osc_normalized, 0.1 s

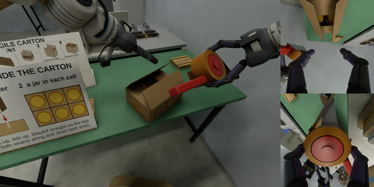R 468 -160 268, 33 52 -79, -90 -7 -42, 99, tips 0 -58 147, 0 58 147. L 475 52 292, 57 -50 -65, 68 74 2, 71, tips 0 44 146, 0 -44 147. Base. Camera 115 12 484, 68 11 -72, 16 -99 0

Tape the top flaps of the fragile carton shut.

[0.136, -0.017, 0.017, 0.155, 0.045, -0.111, -0.34, 0.000, 0.000, 0.000, 0.000, 0.000, 0.000, 0.005, 0.010, -0.027, 0.001, -0.007, 0.008, -0.14, 0.000, 0.000, 0.000, 0.000, 0.000, 0.000, 0.000, 0.000, 0.000]
